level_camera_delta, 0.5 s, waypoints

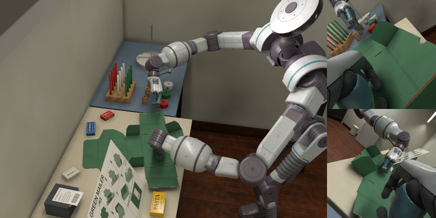R 6 1370 1848, -3 95 -31, 7 -30 -95, 9, tips 24 37 133, 26 79 135, 8 54 92. L 20 1442 1540, -5 100 8, 7 8 -99, 9, tips 25 -36 131, 26 -78 134, 9 -54 93. Base. Camera 2243, 2 60 80, 100 -3 0

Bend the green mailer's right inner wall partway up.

R479554503492495499501t500500500i499499500m500500500 L502511499500500500502t500500501i499497503m500500500 B500500500
